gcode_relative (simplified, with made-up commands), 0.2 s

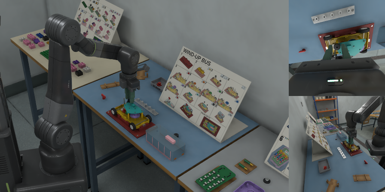R 420 193 896, 0 0 -100, 33 -94 0, 29. Base. Camera 130 -1336 1980, 19 80 -57, 97 -23 0

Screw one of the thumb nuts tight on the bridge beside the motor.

G91 G1 X0.0 Y-0.3 Z-3.4 A-0.1 B0.1 C0.6 S0.5
